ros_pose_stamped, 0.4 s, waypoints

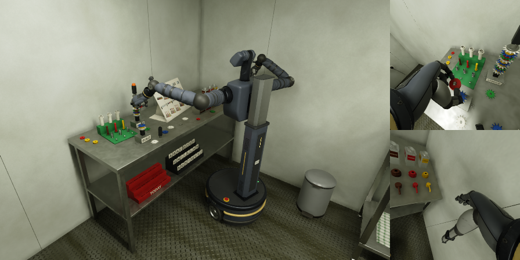R 331 -429 1084, 0 0 -100, 87 -50 0, 96, tips 15 -12 123, 21 106 124, 4 106 125, -13 107 122, -28 104 102. L 304 698 1049, 37 -21 -90, -48 -88 1, 15, tips 18 -26 106, 17 -67 108, 6 -45 62, -11 -43 56, -22 -42 51. Base. Camera -1042 1244 1613, 71 -53 -46, -59 -81 2
right_pose: {position: {x: 0.3307, y: -0.4292, z: 1.0844}, orientation: {x: -0.866, y: -0.500, z: 0.001, w: 0.000}}
right_gripper: {position: 0.0960}
right_thumb: {thumb_x: 0.0149, thumb_y: -0.0121, thumb_z: 0.1231}
right_index: {index_x: 0.0211, index_y: 0.1056, index_z: 0.1242}
right_middle: {middle_x: 0.0039, middle_y: 0.1063, middle_z: 0.1253}
right_ring: {ring_x: -0.0125, ring_y: 0.1067, ring_z: 0.1216}
right_little: {little_x: -0.0281, little_y: 0.1044, little_z: 0.1022}
left_pose: {position: {x: 0.3044, y: 0.6981, z: 1.0488}, orientation: {x: 0.945, y: -0.241, z: 0.212, w: 0.057}}
left_gripper: {position: 0.0152}
left_thumb: {thumb_x: 0.0179, thumb_y: -0.0261, thumb_z: 0.1064}
left_index: {index_x: 0.0172, index_y: -0.0673, index_z: 0.1078}
left_middle: {middle_x: 0.0063, middle_y: -0.0453, middle_z: 0.0624}
left_ring: {ring_x: -0.0105, ring_y: -0.0431, ring_z: 0.0558}
left_little: {little_x: -0.0221, little_y: -0.0418, little_z: 0.0510}
base: {forward: 0.0000, left: 0.0000, turn_left: 0.000}

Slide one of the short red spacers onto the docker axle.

right_pose: {position: {x: 0.3310, y: -0.4292, z: 1.0843}, orientation: {x: -0.866, y: -0.500, z: 0.001, w: 0.000}}
right_thumb: {thumb_x: 0.0149, thumb_y: -0.0120, thumb_z: 0.1231}
left_pose: {position: {x: 0.3045, y: 0.6982, z: 0.9712}, orientation: {x: 0.946, y: -0.241, z: 0.211, w: 0.056}}
left_gripper: {position: 0.0000}
left_thumb: {thumb_x: 0.0180, thumb_y: -0.0333, thumb_z: 0.1036}
left_index: {index_x: 0.0178, index_y: -0.0602, index_z: 0.1048}
left_middle: {middle_x: 0.0063, middle_y: -0.0445, middle_z: 0.0631}
left_ring: {ring_x: -0.0108, ring_y: -0.0435, ring_z: 0.0556}
left_little: {little_x: -0.0217, little_y: -0.0418, little_z: 0.0510}
